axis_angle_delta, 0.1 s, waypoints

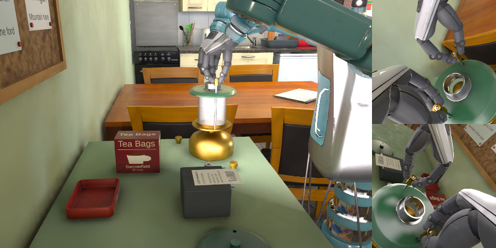R 487 -81 266, 0 0 -100, 50 87 0, 7, tips 15 35 124, 24 57 125, 7 57 125. L 446 29 267, 0 0 -100, -94 34 0, 7, tips 16 -36 124, 24 -59 125, 7 -58 125. Base. Camera 312 959 441, 23 -92 -32, -97 -24 0

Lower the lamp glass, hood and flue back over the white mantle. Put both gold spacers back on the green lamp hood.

right position: 0.0 0.0 -2.1; rotation: -0.54 -0.03 -0.84 0.7; gripper: 0.0; thumb: 0.1 0.9 -0.3; index: -0.1 -0.4 -0.1; middle: 0.0 -0.4 -0.2
left position: 0.0 0.0 -2.1; rotation: -0.61 0.36 -0.70 0.1; gripper: 0.0; thumb: 0.1 -0.7 -0.2; index: -0.1 0.4 -0.1; middle: 0.0 0.3 -0.2
base: 0.0 0.0 0.0
